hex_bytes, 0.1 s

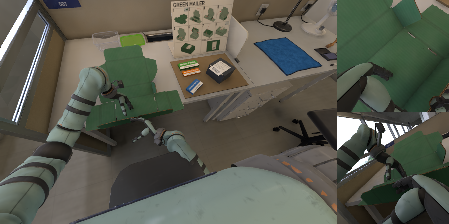R -134 494 156, -94 27 -20, -20 1 98, 81, tips 13 -10 103, 19 89 104, 2 86 106. L -174 504 258, 38 67 -63, 0 -69 -73, 81, tips 13 10 103, 18 -88 105, 4 -89 104. Base. Head -16 53. Camera 552, 4 89 45, 100 -5 0

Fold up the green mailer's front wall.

80F8117FB80080080000080080080080080080080380C7F57F480283A91E812886000800800800800800800800800800800800800800800
